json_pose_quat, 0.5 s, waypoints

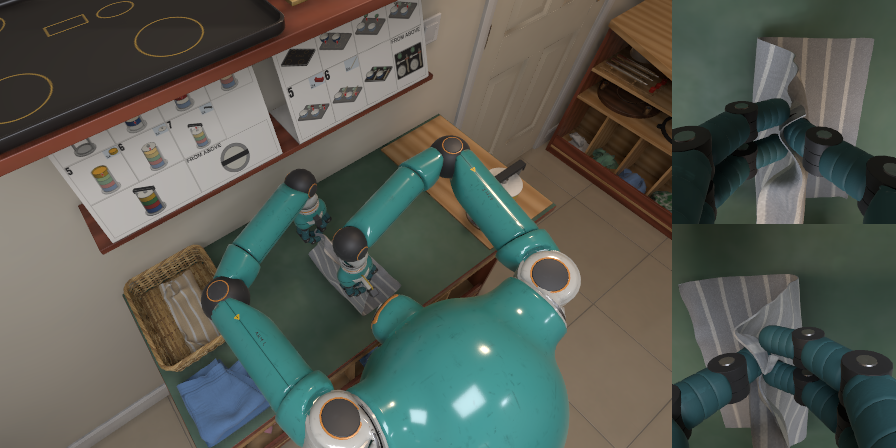R 312 -5 160, 1 -11 -99, -5 99 -11, 0, tips 0 -16 143, 12 -6 143, -12 -6 144. L 504 -2 160, 2 -11 -99, 8 -99 11, 0, tips 0 8 144, 12 -5 147, -12 -4 145. Base. Camera -70 280 1148, 48 -29 -83, -55 -84 -3
{"right": {"position": [0.312, -0.005, 0.160], "rotation": [0.004, -0.027, 0.998, -0.055], "gripper": 0.000, "thumb": [0.000, -0.016, 0.143], "index": [0.012, -0.006, 0.143], "middle": [-0.012, -0.006, 0.144]}, "left": {"position": [0.504, -0.002, 0.160], "rotation": [0.057, 0.998, 0.041, 0.006], "gripper": 0.000, "thumb": [0.000, 0.008, 0.144], "index": [0.012, -0.005, 0.147], "middle": [-0.012, -0.004, 0.145]}, "base": [0.000, 0.000, 0.000]}

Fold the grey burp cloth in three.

{"right": {"position": [0.312, -0.043, 0.195], "rotation": [0.004, -0.027, 0.997, -0.070], "thumb": [0.000, 0.007, 0.131], "index": [0.012, -0.023, 0.132], "middle": [-0.012, -0.023, 0.132]}, "left": {"position": [0.503, -0.040, 0.195], "rotation": [0.072, 0.997, 0.041, 0.003], "thumb": [0.000, -0.020, 0.127], "index": [0.012, 0.019, 0.133], "middle": [-0.012, 0.016, 0.134]}}
